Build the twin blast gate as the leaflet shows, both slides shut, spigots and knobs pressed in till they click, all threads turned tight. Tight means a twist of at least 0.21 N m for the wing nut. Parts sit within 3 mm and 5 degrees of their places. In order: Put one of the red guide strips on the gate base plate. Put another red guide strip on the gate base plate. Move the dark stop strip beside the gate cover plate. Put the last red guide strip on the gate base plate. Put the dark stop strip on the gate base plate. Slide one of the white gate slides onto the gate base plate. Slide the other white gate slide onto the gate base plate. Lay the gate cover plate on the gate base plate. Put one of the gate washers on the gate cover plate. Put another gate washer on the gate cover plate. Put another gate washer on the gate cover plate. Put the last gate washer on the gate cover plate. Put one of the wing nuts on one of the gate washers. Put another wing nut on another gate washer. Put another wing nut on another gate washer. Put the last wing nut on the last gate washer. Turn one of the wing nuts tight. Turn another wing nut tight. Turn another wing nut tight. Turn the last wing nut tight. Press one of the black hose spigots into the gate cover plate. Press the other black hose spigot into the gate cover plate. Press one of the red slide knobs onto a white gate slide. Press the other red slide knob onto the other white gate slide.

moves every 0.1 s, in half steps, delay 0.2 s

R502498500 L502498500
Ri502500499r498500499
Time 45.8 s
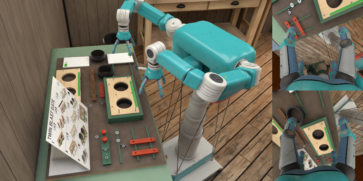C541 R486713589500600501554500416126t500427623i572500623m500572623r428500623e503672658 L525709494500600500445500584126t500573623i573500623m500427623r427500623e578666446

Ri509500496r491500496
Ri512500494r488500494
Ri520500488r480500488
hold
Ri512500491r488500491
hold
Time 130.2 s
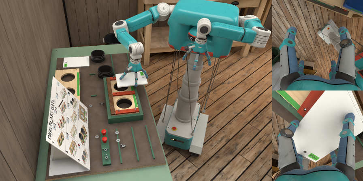C541 R502752565497600500485500599117t500435624i585500617m500565623r420500620e480706633 L590709552501600500406500533126t500573623i573500623m500427623r427500623e661666546

hold
R502496504
hold
hold
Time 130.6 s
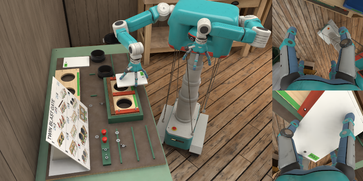C541 R502752565497600500485500599117t500435624i585500617m500565623r420500620e480706633 L590709552501600500406500533126t500573623i573500623m500427623r427500623e661666546

hold
R500500502
R500506502498498500500
R500512502
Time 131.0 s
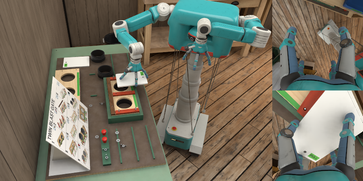C541 R502752566497600500485500599117t500435624i585500617m500565623r420500620e480706634 L590709552501600500406500533126t500573623i573500623m500427623r427500623e661666546

R500514502
R502514502
R502514502
R502512502
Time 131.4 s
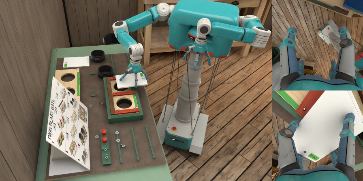C541 R502755566497600499484501599117t500435624i585500617m500565623r420500620e480707634 L590709552501600500406500533126t500573623i573500623m500427623r427500623e661666546

R502510502
R500508502
R500506502
R502502502
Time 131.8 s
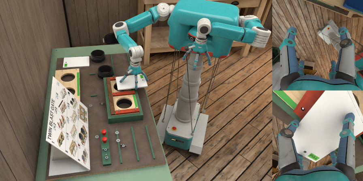C541 R502758566498600499484501599117t500435624i585500617m500565623r420500620e480709634 L590709552501600500406500533126t500573623i573500623m500427623r427500623e661666546

R502498502
hold
hold
R500498502
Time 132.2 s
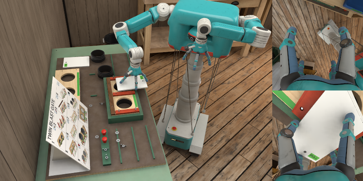C541 R502760566498600499484501599117t500435624i585500617m500565623r420500620e480709635 L590709552501600500406500533126t500573623i573500623m500427623r427500623e661666546

R500502502500500502500
R502506502
R502506502
R502506502498500502500
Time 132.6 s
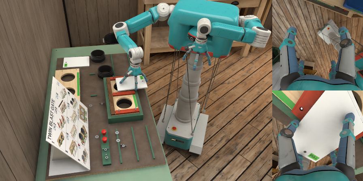C541 R502760566497600499484501599117t500435624i585500617m500565623r420500620e480709635 L590709552501600500406500533126t500573623i573500623m500427623r427500623e661666546

R500506502
R502506502500500502500
R502506502m500444493r504500502
R500504502
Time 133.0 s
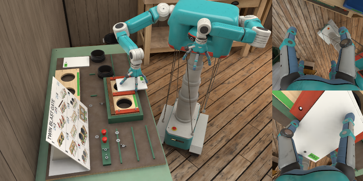C541 R502763566496600498484501599117t500435624i585500617m500565623r420500620e480710635 L590709552501600500406500533126t500573623i573500623m500427623r427500623e661666546

R500500502
hold
hold
R500498502t500518502m500470502r502500501
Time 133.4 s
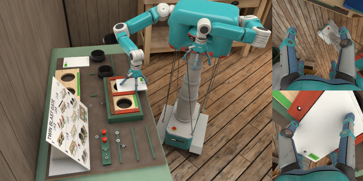C541 R502764566495600499484501599117t500435623i585500617m500565623r421500620e481711635 L590709552501600500406500533126t500573623i573500623m500427623r427500623e661666546

Rt500499500m500500501r500500501
Rt500499500m500501500r501500500
Rt500498500m500503500r501500500
Rt500497500m500503500
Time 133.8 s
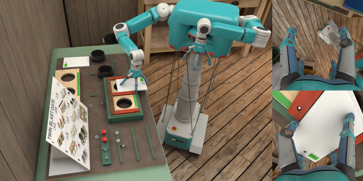C541 R502764566495600499484501599119t500434623i585500617m500566623r420500619e481711634 L590709552501600500406500533126t500573623i573500623m500427623r427500623e661666546

Rt500494500i502500499m500505500r496500498
Ri504500497r493500496
Rt500498500i510500492m500502500r487500492
Ri507500495r488500492
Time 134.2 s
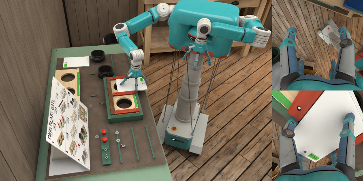C541 R502764566495600499484501599126t500429623i585500617m500571623r419500619e481711635 L590709552501600500406500533126t500573623i573500623m500427623r427500623e661666546

Ri505500496
Ri503500497r496500496
Ri504500496r498500498
Ri504500496
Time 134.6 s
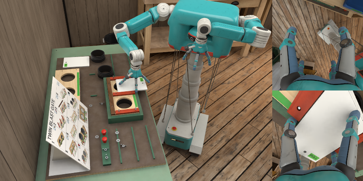C541 R502764566496600499484501599126t500427623i592500613m500573623r406500611e481711635 L590709552501600500406500533126t500573623i573500623m500427623r427500623e661666546

R510496502r497500497
R526496504500500498500
R540496509i501500499
R548496511500500498500
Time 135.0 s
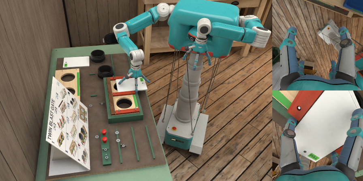C541 R503764566496600499484501599126t500427623i595500609m500573623r406500611e481711635 L590709552501600500406500533126t500573623i573500623m500427623r427500623e661666546

R554496511500500496500
R554496509
R548496509502500498500
R542494507502500498500
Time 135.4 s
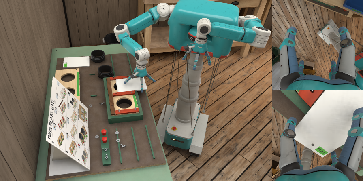C541 R513764568498600499484501599126t500427623i596500608m500573623r406500611e482713633 L590709552501600500406500533126t500573623i573500623m500427623r427500623e661666546

R532496506500500496500
R524496506
R516496504
hold
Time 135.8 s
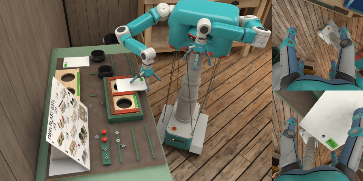C541 R521764569500600499484500599126t500427623i596500608m500573623r406500611e484714630 L590709551501600500406500533126t500573623i573500623m500427623r427500623e661666546

hold
hold
R500498502t500504500m500495500r497500498
Rt500512500m500487500
Rt500512500
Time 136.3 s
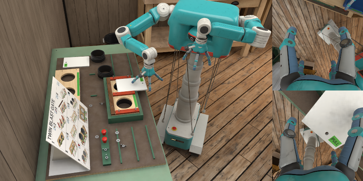C541 R523764569500600499484501599126t500427623i596500608m500573623r406500611e484715630 L590709552501600500406500533126t500573623i573500623m500427623r427500623e661666546

Rt500510500m500490500
Rt500505501i500500501m500490502r501500501
Rt500497500m500498500r499500500
Rt500499499
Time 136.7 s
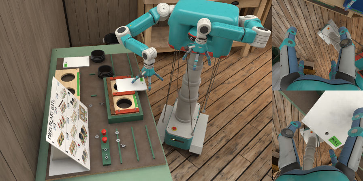C541 R523764569500600499484501599107t500440623i596500608m500560623r404500609e484715630 L590709552501600500406500533126t500573623i573500623m500427623r427500623e661666546

Rt500501499
Rt500506500m500492500
Rt500518501i498500502m500474499r502500502
Rt500501500i500500499m500501500r499500499
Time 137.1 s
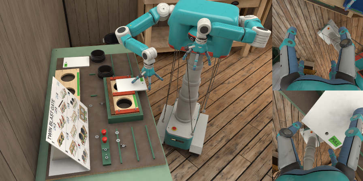C541 R523764569500600499484501599103t500441623i596500609m500557623r405500609e484715630 L590709552501600500406500533126t500573623i573500623m500427623r427500623e661666546

R492498500
R484498500
R480498500i503500497
R480498498t500498500i503500497m500503499r498500498
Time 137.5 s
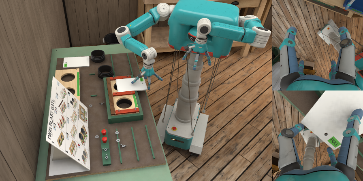C541 R522764569500600499484501599095t500445623i594500611m500553624r405500610e484715630 L590709552501600500406500533126t500573623i573500623m500427623r427500623e661666546

R482496498t500499500
R482496498
R482498500
R484498500
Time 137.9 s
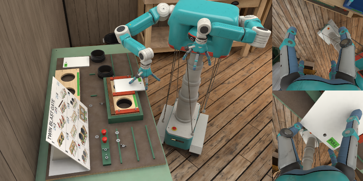C541 R518764569500600499484501599101t500442623i593500611m500557623r405500610e483714632 L590709552501600500406500533126t500573623i573500623m500427623r427500623e661666546

R486498500
R488498500
R492498500
R494498500
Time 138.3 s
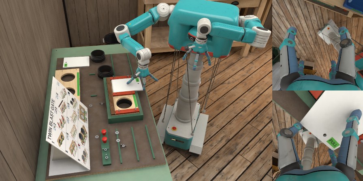C541 R515764568500600499484501599102t500442623i593500612m500557623r405500610e482713633 L590709552501600500406500533126t500573623i573500623m500427623r427500623e661666546

hold
hold
hold
R506496502
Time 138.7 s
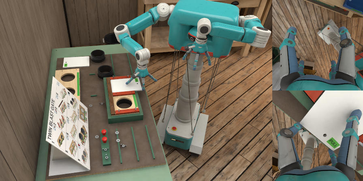C541 R514764568500600499484501599102t500442623i593500612m500558623r405500610e482713633 L590709552501600500406500533126t500573623i573500623m500427623r427500623e661666546

R510494504
R508478508
R498460514
R479454536
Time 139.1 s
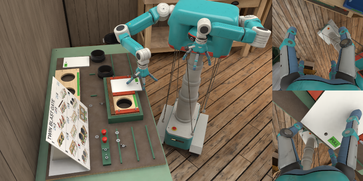C541 R515763568500600499484501599102t500442623i593500612m500558623r405500610e482713633 L590709552501600500406500533126t500573623i573500623m500427623r427500623e661666546

R465460559
R455470579
R449478589
R447484593
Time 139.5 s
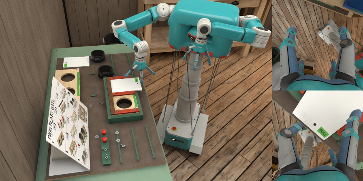C541 R509755577500600499484501599102t500442623i593500612m500558623r405500610e478708639 L590709551501600500406500533126t500573623i573500623m500427623r427500623e661666546

R447488593
R447490595
R447492595
R445494595
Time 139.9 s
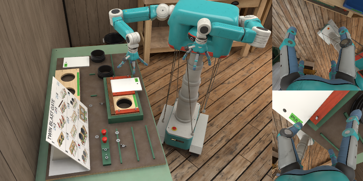C541 R498752597500600499484501599102t500442623i593500612m500558623r405500610e471699661 L590709552501600500406500533126t500573623i573500623m500427623r427500623e661666546

R445496595
R447496593
R449496593
R449498591
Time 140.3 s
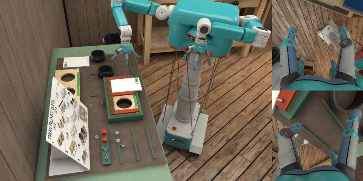C541 R486752617500600499484501599102t500442623i593500612m500558623r405500610e473679683 L590709552501600500406501533126t500573623i573500623m500427623r427500623e661666546

R451500585
R455500575e540442515
R463502563
R469502554502500500500
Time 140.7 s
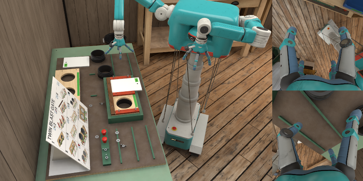C541 R475752635499600499484501599102t500442623i593500612m500558623r405500610e484654691 L590709552501600500406500533126t500573623i573500623m500427623r427500623e661666546

R477504544
R486504530
R492504518
R496502508
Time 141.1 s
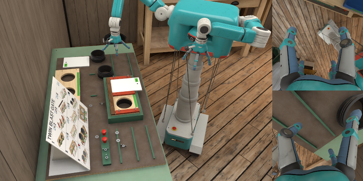C541 R469753646499600500484500599102t500442623i593500612m500558623r405500610e488649693 L590709552501600500406500533126t500573623i573500623m500427623r427500623e661666546

R498500504
hold
hold
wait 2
R502498500
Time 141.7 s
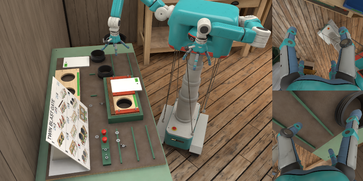C541 R468754647499600500484500599102t500442623i593500612m500558623r405500610e489648693 L590709552501600500406500533126t500573623i573500623m500427623r427500623e661666546

hold
R500498500
R500498500
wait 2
B504500495
B516500481
B530499462
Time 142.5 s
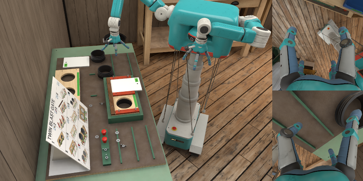C541 R468754647499600500484500599102t500442623i593500612m500558623r405500610e488649693 L590709552501600500406500533126t500573623i573500623m500427623r427500623e661666546

R496502498 L494502494 B539499450
B541499447
L502496502 B536498453
B523496475
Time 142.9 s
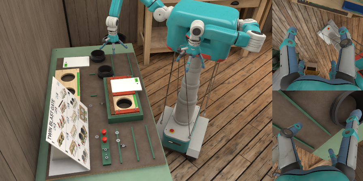C541 R464754650499600500493500600102t500442623i593500612m500558623r405500610e488649694 L577709544501600500409501541126t500573623i573500623m500427623r427500623e648666533

R500498502 B511495504
R504496502 L508494506 B512494522
B520495537
R496498494 B529496558
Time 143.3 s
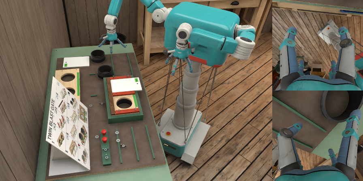C541 R462754654500600500503500600102t500442623i593500612m500558623r405500610e490648696 L563709538501600500413501550126t500573623i573500623m500427623r427500623e633666520

R494500490 L496504490 B537498579
R500498492 B541499592
L504496502 B544502594
B543504584
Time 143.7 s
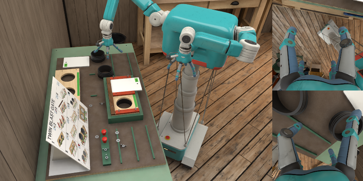C541 R455754631499600500494500600102t500442623i593500612m500558623r405500610e480649675 L567709524501600500409501542126t500573623i573500623m500427623r427500623e637666512

B538505571
B529506552
R500496508 B519509524
R500496510 L498496508
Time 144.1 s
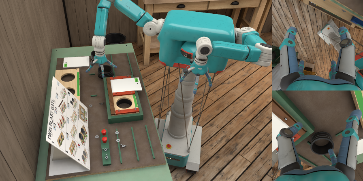C541 R449754580499600500471500596102t500442623i593500612m500558623r405500610e463649629 L583709502501600500402500520126t500573623i573500623m500427623r427500623e654666507

R500496512
hold
hold
hold
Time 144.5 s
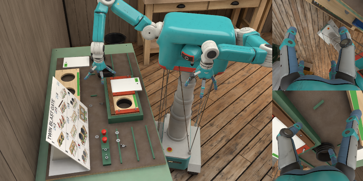C541 R449754570499600500467500594102t500442623i593500612m500558623r405500610e461649619 L586709498500600500401500516126t500573623i573500623m500427623r427500623e657666505

hold
hold
hold
L500496502
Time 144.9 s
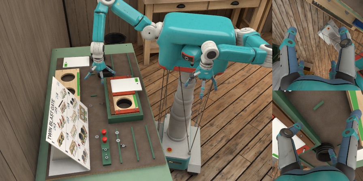C541 R449754569499600500467500594102t500442623i593500612m500558623r405500610e461649618 L586709497501600500401501516126t500573623i573500623m500427623r427500623e657666504

hold
R494496506t500494500m500506500 L500498502 B500500500
R478490518500502500500t500486500m500514500
R458488527500504500500t500488500m500514500
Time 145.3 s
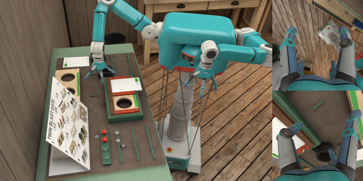C541 R449754569499600500467500594102t500442623i593500612m500558623r405500610e461649618 L585709497501600500401500516126t500573623i573500623m500427623r427500623e656666504

R439488541500504500500t500491500
R427490551500504498500 L502496506
R417494559500506498500
R415498563500508500500
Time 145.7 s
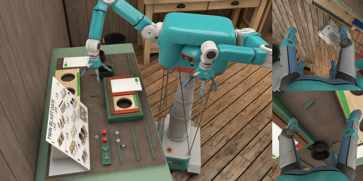C541 R440752575499600500469500595126t500429623i593500612m500572623r405500610e462647620 L585709497501600500401500516126t500573623i573500623m500427623r427500623e656666504

R417498571502508500500 L502498500
R423498577502506498500
R425502583500506498500
R429504585500508500500
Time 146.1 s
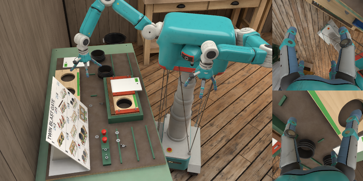C541 R422752588500600500475500597126t500427624i593500612m500573623r405500610e462649623 L586709497500600500401500516126t500573623i573500623m500427623r427500623e656666504

R437506589500508500500
R445508593500506500500
R451510597500506500500
R455514595500506500500
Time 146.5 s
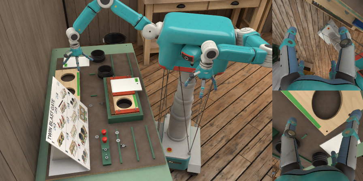C541 R407753606501600500480500598126t500427624i593500612m500573623r405500610e459654624 L586709497500600500401500516126t500573623i573500623m500427623r427500623e657666504

R461522593500508498500
R467528586
R473532574502504500500
R481534558502504500500
